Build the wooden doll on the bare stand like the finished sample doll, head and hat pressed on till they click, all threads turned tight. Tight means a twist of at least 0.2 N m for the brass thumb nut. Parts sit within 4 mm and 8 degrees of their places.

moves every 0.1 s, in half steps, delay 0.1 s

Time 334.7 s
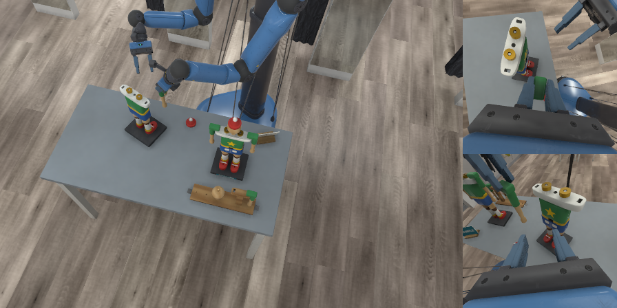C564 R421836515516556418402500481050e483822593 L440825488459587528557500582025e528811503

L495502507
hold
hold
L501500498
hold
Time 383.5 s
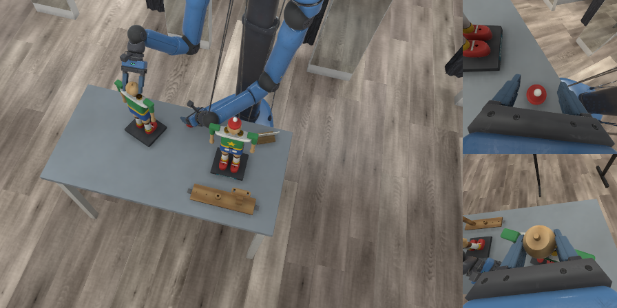C564 R413825480488569429401499516056e468836559 L468892497453569555576500565075e561835508

hold
hold
R502498499
R502500499498500501510
hold
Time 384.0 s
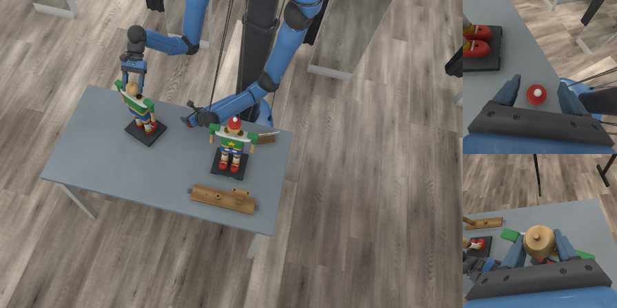C564 R413825480488570429401499516056e468835559 L468892497453569555576500565075e561835508

hold
hold
hold
hold
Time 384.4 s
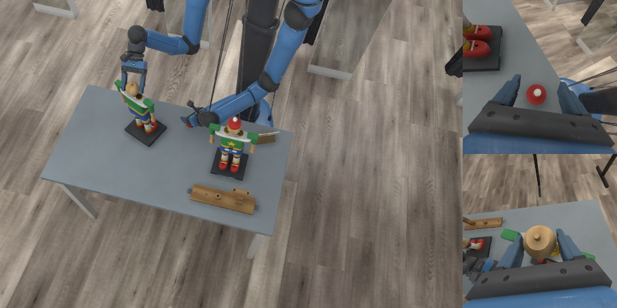C564 R413825479488569429401499516066e468835559 L468892497453569555576500565075e561835508

hold
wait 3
R498500501
hold
hold
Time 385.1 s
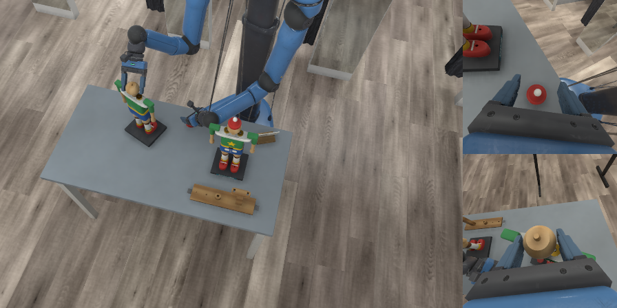C564 R413825480488569429401499516066e468835559 L468892497453569555576500565075e561835508

hold
L501516502
L503532500
L503540500497500500500
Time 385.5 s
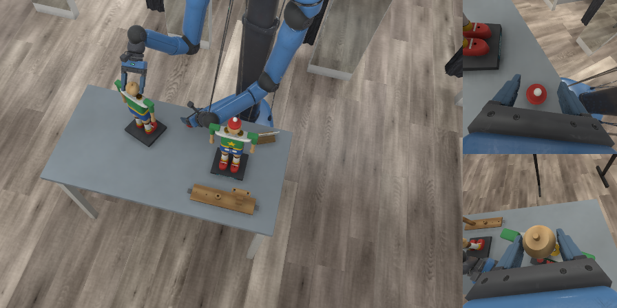C564 R413825480488569429401499516066e468835559 L468896497453569555576500565075e560835507

L500542500
L500540500500500500500
L500532500
L500524500
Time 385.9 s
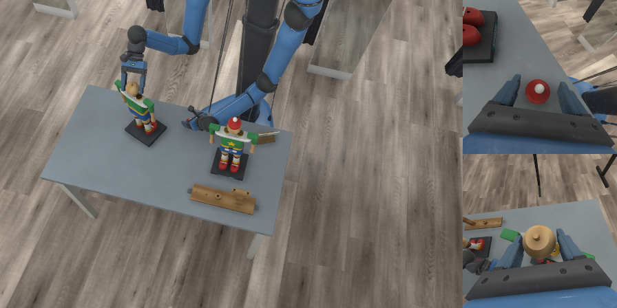C564 R413825480488569429401499516066e468835559 L468904497453569555576500565075e558834506

L500516500
hold
hold
L500500500500500500460
L501500502500500500460
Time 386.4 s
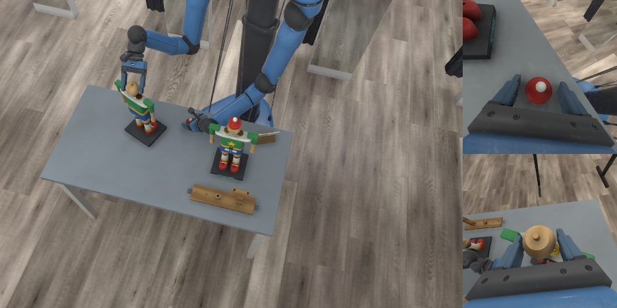C564 R413825480488569429401499516066e468835559 L468907497453569554576500566075e557834505

L500500500500500500460
hold
L500498500500500500460
L502498499500500500490
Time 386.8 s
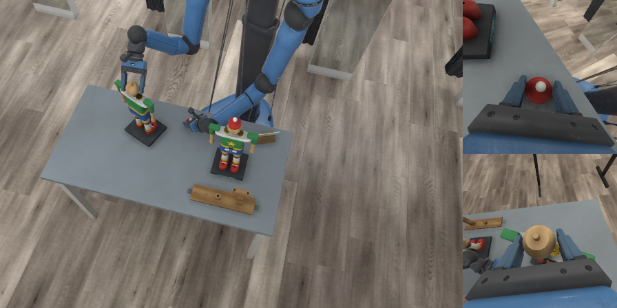C564 R413825480488569429401499516066e468835559 L468907497453569554576500565053e557834505

L500500500500500500490
L500500500500500500490
hold
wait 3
R501486507500500497500 L501484502
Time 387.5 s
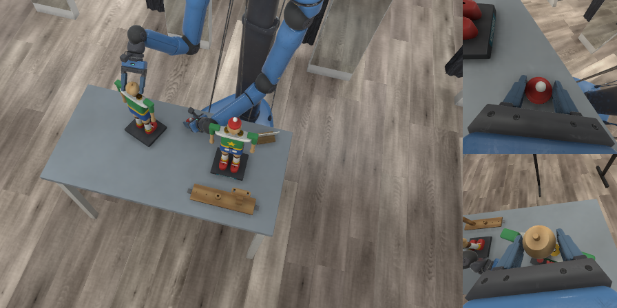C564 R413825480488569429401499516066e468835559 L468907497453569554576500565053e557834505

R503470513 L498468501
R503454519 L491450502499500498500
R500446521 L484434506497498497500
R486442514496498501500 L471418506496496498500
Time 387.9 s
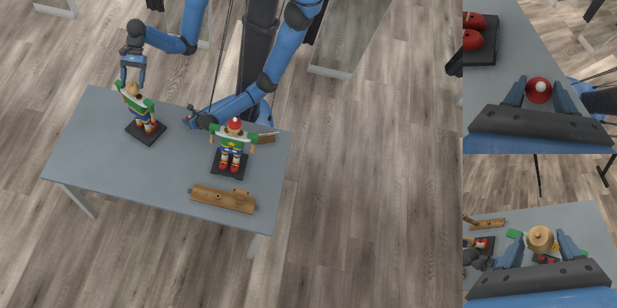C564 R413816483489569429401500516066e463834556 L466896497453571553575500566053e559835507

R471446506493498501500 L461406507496496498500
R452458496493498501500 L454396505497496497500
R434474490 L453390503
R416492487 L455390496499500498500
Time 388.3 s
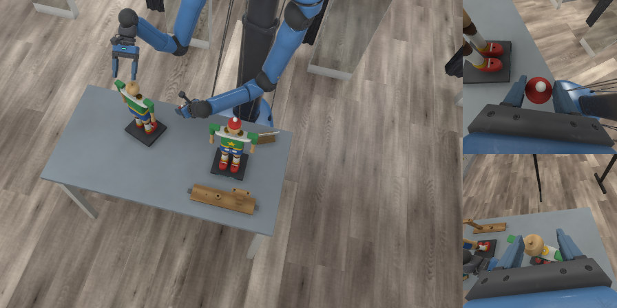C564 R403807483489566426401500514066e452831552 L457874498453573550573500568053e555834507

R406508485 L455388493500502500500
R406518485503502500500 L457386489503504500500
R410518487 L461386485504506502500
R427516488506502500500 L463386481504506505500
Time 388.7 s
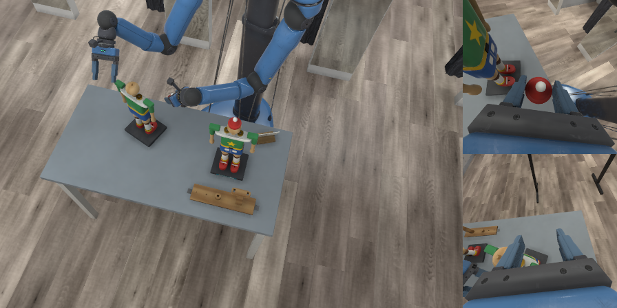C564 R382810480489567426401501515066e441825549 L448849496454572552575500566053e543829501

R447512493506502500500 L462388480503506503500
R472506495 L462386480503504503500
R492502499 L459388480
L453394482501502502500
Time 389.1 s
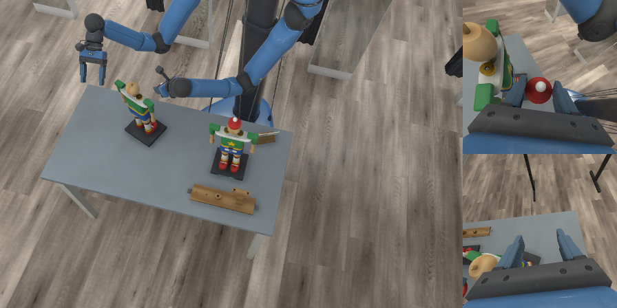C564 R375811479489569428401500515066e437822547 L439824491454570554577500564053e529820493

L445402481
R502500499502500499500 L434418480
L426438481500498500500
R500500500 L425462482500496500500
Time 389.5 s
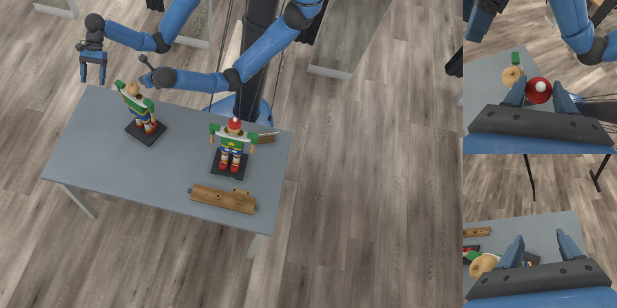C564 R375811479489569429401501516066e437822547 L427807488455570555577500564053e517808487

L429480484501496502500
L443498488
L461512491
L481522496498498501500
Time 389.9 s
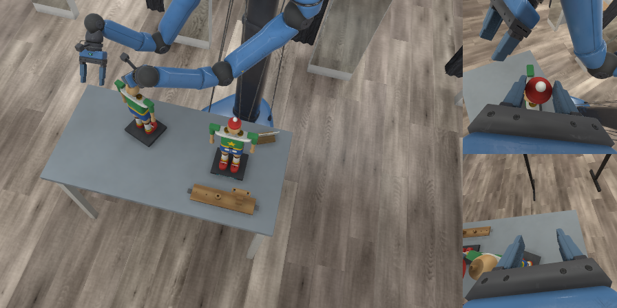C564 R375812479489569429401501516066e437822547 L413804485454570555576499565053e507795484

L494526500
L500520500
hold
hold
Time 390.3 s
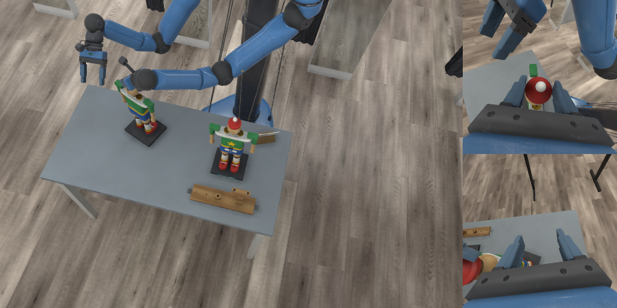C564 R375811479489569429401501516066e437822547 L411808484453570554576500565053e507795485

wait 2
L502500499497500500500
L502502499
L502506499
L500508500
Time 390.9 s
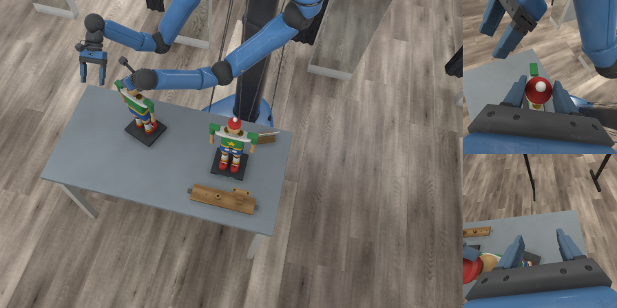C564 R375811479489569429401501516066e437822547 L411809484453571553576501565053e507795485

L500508500
L501506502
L501508502
L500508500
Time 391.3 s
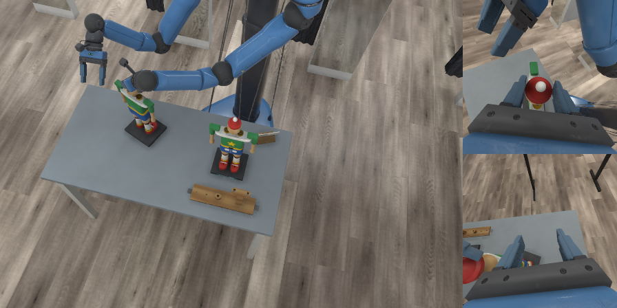C564 R375811479489569429401501516066e437822547 L411811484453570553576501565053e507796485

L500508500
hold
hold
hold
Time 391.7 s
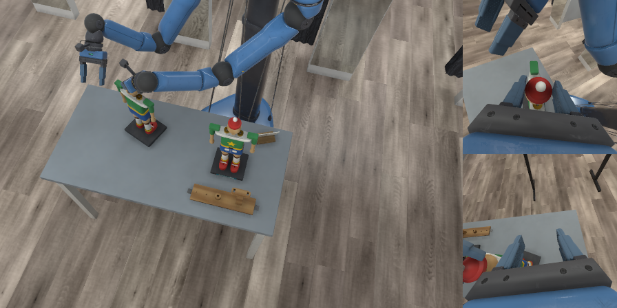C564 R375811479489569429401501516066e437822547 L411812484453570553576501565053e507796485

L500504500
L500508500
L503510500
L503512500499500498500
hold
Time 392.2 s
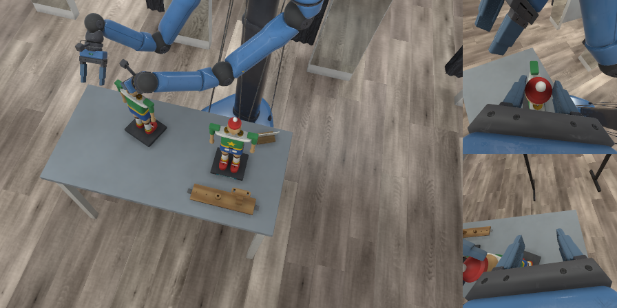C564 R375811479489569429401501516066e437822547 L411813484453570554576501565053e508796485

R499500498
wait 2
L500506497
L500502497
L500500497
L502496499
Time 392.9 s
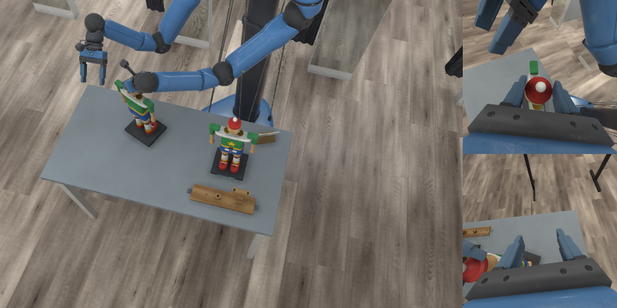C564 R375811479489569429401501516066e436822547 L411813484453570554576501565053e508796485

hold
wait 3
L502498499498500501510
hold
L500500497
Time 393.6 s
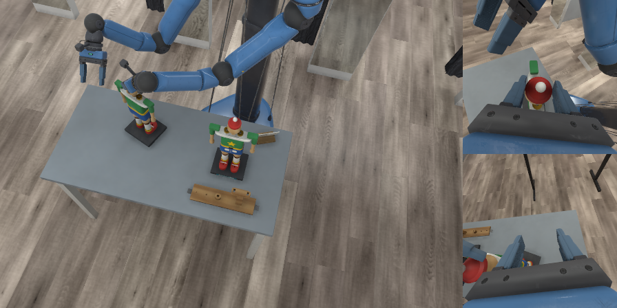C564 R375811479489569429401501516066e436822547 L411813484453571553576501565053e508796485

hold
hold
L500500500
hold
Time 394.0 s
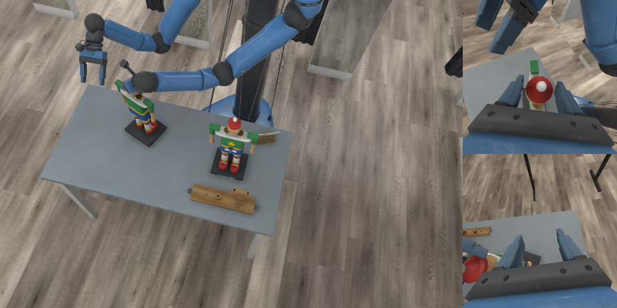C564 R375811479489569429401501516066e436822547 L411813484453571553576501565063e508796485

hold
hold
L501500502
hold
L501500502
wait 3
L503488497502500499500
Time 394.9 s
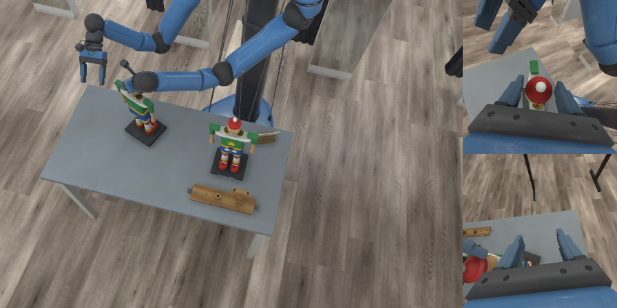C564 R375811479489569429401501516066e436822547 L411813484453571553576501565063e508796485

L508476494
L511464488
L514454486
L518446487504500502500
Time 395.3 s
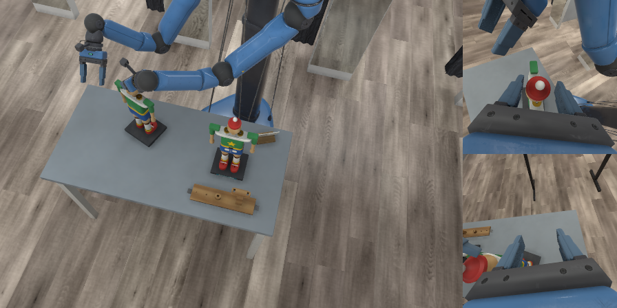C564 R375811479489569429401501516066e436822547 L413807482453571553576500565063e507794483

L526440491507500505500
L539436493512502511500
L548432498517502514500
L548434498517500514500
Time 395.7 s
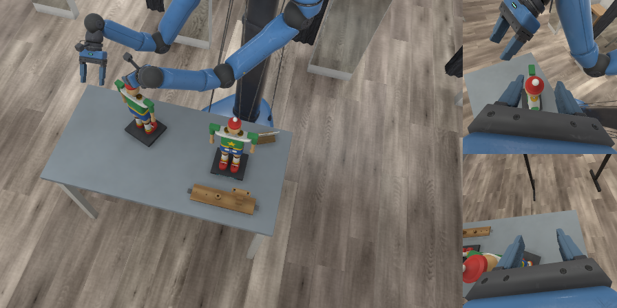C564 R375811479489569429401501516066e436822547 L420794480450564558576500565063e511797480

L546440498516500513500
L536450499513500510500
L527464501509500508500
L514480501
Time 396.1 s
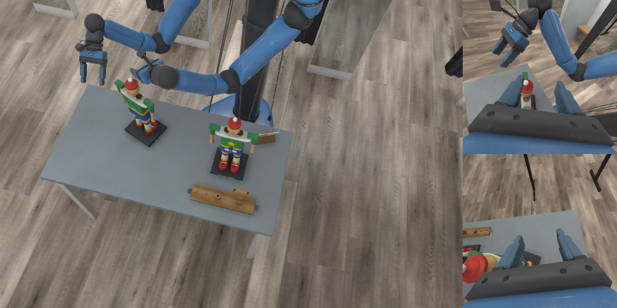C564 R375811479489569429401501516066e436822547 L429781480444553564575500566063e515800477

hold
hold
L500500500
hold
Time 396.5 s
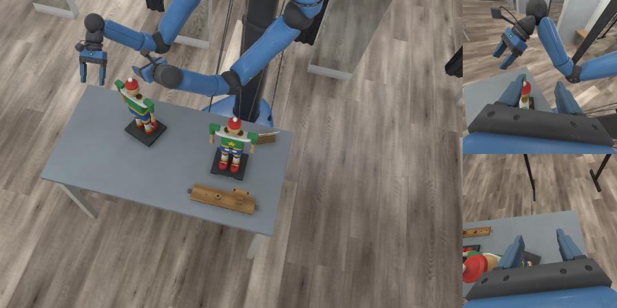C564 R375811479489569429401501516066e436822547 L430780480444552565575500566063e515800477

L500500500501500502500
hold
hold
hold
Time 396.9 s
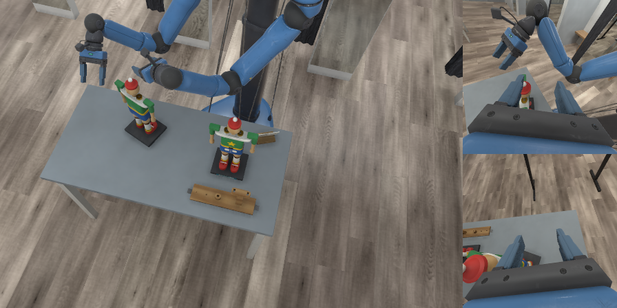C564 R375811479489569429401501516066e436822547 L430780480443551565575500566063e515800477

hold
hold
hold
hold
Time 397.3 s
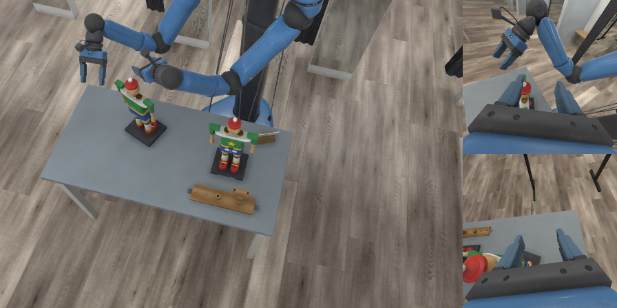C564 R375811479489569429401501516066e436822547 L430780480443551565575500566063e515800477

hold
hold
hold
hold
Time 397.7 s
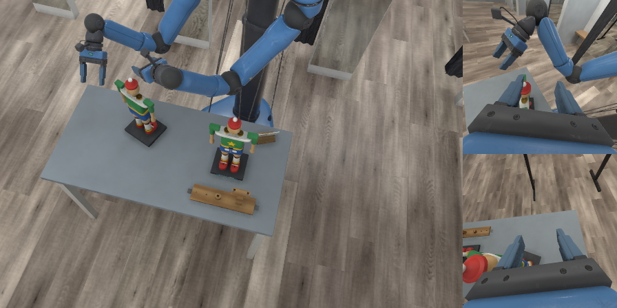C564 R375811479489569429401501516066e436822547 L430780480443551565575500566063e515800477

done
